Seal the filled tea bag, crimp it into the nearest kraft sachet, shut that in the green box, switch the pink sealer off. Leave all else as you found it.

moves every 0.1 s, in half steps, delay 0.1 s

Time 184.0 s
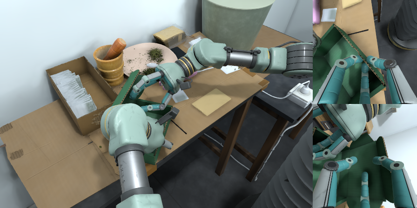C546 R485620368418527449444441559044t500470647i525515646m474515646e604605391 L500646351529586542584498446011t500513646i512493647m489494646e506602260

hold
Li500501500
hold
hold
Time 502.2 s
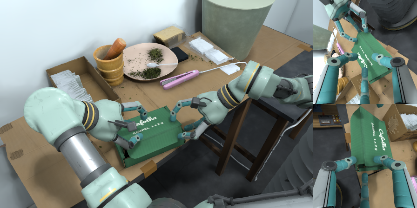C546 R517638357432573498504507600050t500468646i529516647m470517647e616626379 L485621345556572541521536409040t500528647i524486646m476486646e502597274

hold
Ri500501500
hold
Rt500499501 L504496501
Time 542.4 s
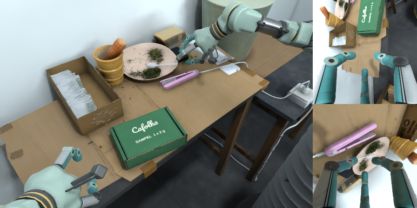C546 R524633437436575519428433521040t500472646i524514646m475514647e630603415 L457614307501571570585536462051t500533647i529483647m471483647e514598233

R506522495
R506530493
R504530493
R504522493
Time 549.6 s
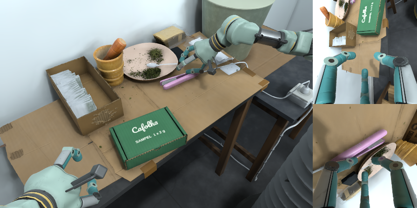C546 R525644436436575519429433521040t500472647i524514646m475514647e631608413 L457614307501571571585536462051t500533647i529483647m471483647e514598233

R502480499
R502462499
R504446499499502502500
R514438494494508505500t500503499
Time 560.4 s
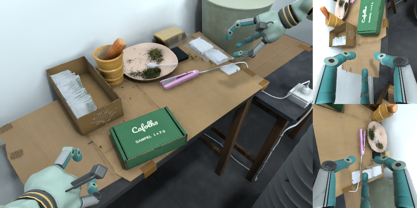C546 R563609418434570526499464593051t500466647i529517646m471517647e655610420 L457614307501571570585536462051t500533647i529483647m471483647e514598233

hold
hold
hold
hold
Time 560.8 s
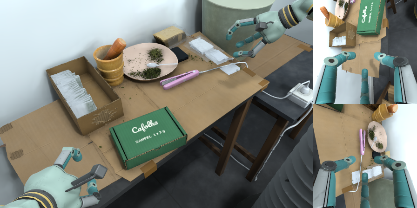C546 R563609418434570526499464593051t500466647i529517646m471517647e655610420 L457614307501571570585536462051t500533647i529483647m471483647e514598233

hold
hold
hold
hold
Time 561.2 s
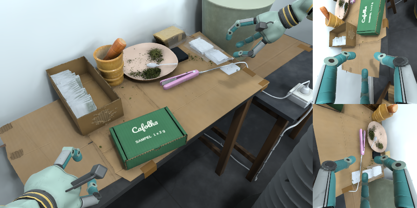C546 R563609418434570526499464593051t500466647i529517646m471517647e655610420 L457614307501571570585536462051t500533647i529483647m471483647e514598233

hold
hold
hold
hold
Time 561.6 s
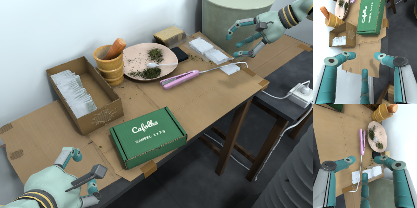C546 R563609418434570526499464593051t500466647i529517646m471517647e655610420 L457614307501571570585536462051t500533647i529483647m471483647e514598233

hold
hold
hold
hold
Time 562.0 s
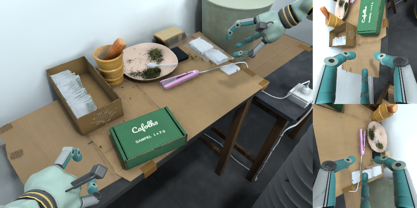C546 R563609418434570526499464593051t500466647i529517646m471517647e655610420 L457614307501571570585536462051t500533647i529483647m471483647e514598233

hold
hold
hold
hold
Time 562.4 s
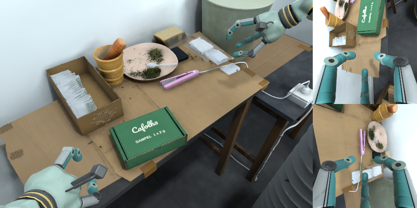C546 R563609418434570526499464593051t500466647i529517646m471517647e655610420 L457614307501571570585536462051t500533647i529483647m471483647e514598233

hold
hold
hold
hold
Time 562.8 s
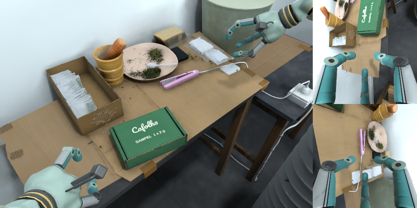C546 R563609418434570526499464593051t500466647i529517646m471517647e655610420 L457614307501571570585536462051t500533647i529483647m471483647e514598233

hold
hold
hold
hold
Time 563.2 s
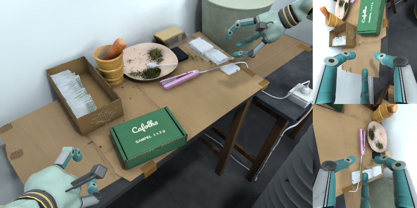C546 R563609418434570526499464593051t500466647i529517646m471517647e655610420 L457614307501571570585536462051t500533647i529483647m471483647e514598233

hold
hold
hold
hold
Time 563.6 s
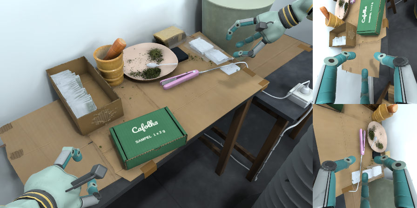C546 R563609418434570526499464593051t500466647i529517646m471517647e655610420 L457614307501571570585536462051t500533647i529483647m471483647e514598233

hold
hold
hold
hold
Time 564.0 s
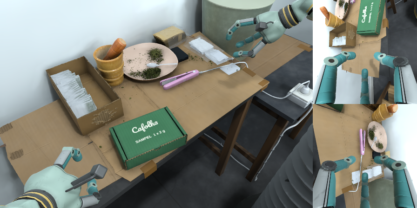C546 R563609418434570526499464593051t500466647i529517646m471517647e655610420 L457614307501571570585536462051t500533647i529483647m471483647e514598233

hold
hold
hold
hold
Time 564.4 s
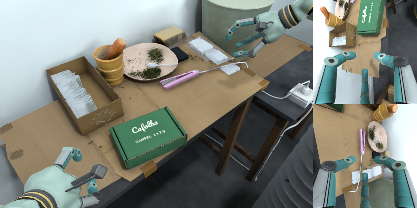C546 R563609418434570526499464593051t500466647i529517646m471517647e655610420 L457614307501571570585536462051t500533647i529483647m471483647e514598233

hold
hold
hold
hold
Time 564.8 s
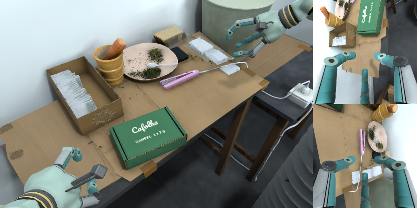C546 R563609418434570526499464593051t500466647i529517646m471517647e655610420 L457614307501571570585536462051t500533647i529483647m471483647e514598233

done
